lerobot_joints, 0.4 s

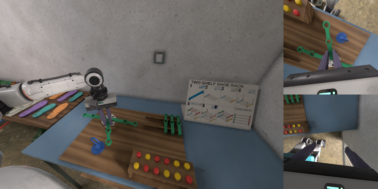R joints 125 73 -88 122 -61 113 -125, 310 -320 320, 0 0 -100, 0 -100 0, 128. L joints 82 77 -77 119 91 -95 -94, 375 353 149, 0 0 -100, -69 72 0, 17. Torso joints 363. Base. Camera 150 39 552, 75 37 -55, 44 -90 0
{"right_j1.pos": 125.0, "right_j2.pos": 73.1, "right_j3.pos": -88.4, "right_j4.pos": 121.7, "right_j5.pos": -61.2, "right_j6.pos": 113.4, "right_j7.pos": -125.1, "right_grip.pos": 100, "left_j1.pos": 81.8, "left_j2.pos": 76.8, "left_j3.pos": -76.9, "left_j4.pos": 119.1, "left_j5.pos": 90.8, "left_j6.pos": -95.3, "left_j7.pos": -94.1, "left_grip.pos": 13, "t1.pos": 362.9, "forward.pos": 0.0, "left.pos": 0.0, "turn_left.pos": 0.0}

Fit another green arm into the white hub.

{"right_j1.pos": 125.0, "right_j2.pos": 73.1, "right_j3.pos": -88.4, "right_j4.pos": 121.7, "right_j5.pos": -61.2, "right_j6.pos": 113.4, "right_j7.pos": -125.1, "right_grip.pos": 100, "left_j1.pos": 79.8, "left_j2.pos": 77.1, "left_j3.pos": -78.0, "left_j4.pos": 119.4, "left_j5.pos": 89.0, "left_j6.pos": -92.8, "left_j7.pos": -94.1, "left_grip.pos": 0, "t1.pos": 362.9, "forward.pos": -0.3, "left.pos": 0.0, "turn_left.pos": 0.0}
